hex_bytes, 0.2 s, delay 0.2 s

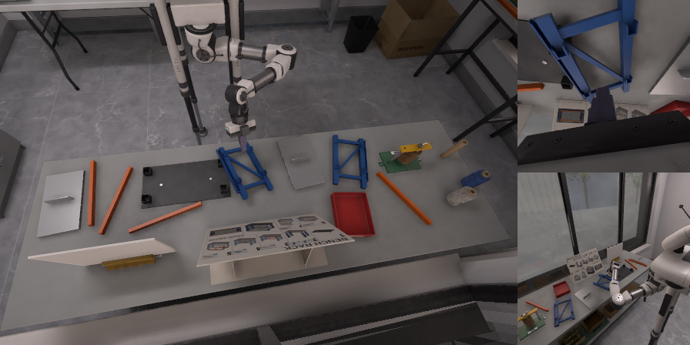R -17 842 523, 13 89 -45, 87 11 47, 0. Base. Camera 981, 5 90 44, 100 -5 0

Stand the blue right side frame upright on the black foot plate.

80F77586E84E7DB7D8A2E800800800
